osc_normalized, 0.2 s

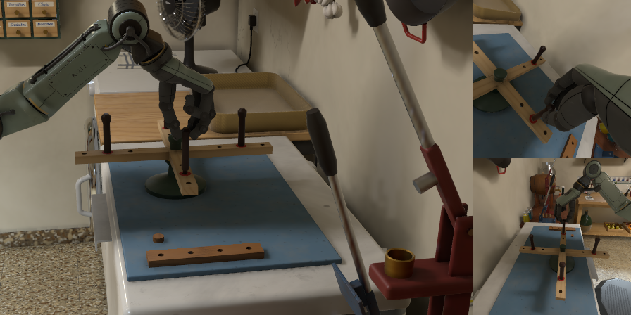R 633 98 199, 0 0 -100, 86 51 0, 12, tips 20 40 149, 31 72 149, 8 71 150, -14 52 68. Base. Camera 758 -1337 681, -1 94 -35, 100 2 3

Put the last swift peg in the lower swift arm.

[0.010, 0.000, -0.013, 0.000, 0.000, 0.000, 1.00, 0.000, 0.000, 0.000, 0.000, 0.000, 0.000, 0.000, 0.000, 0.000, 0.000, 0.000, 0.000, 0.000, 0.000, 0.000]
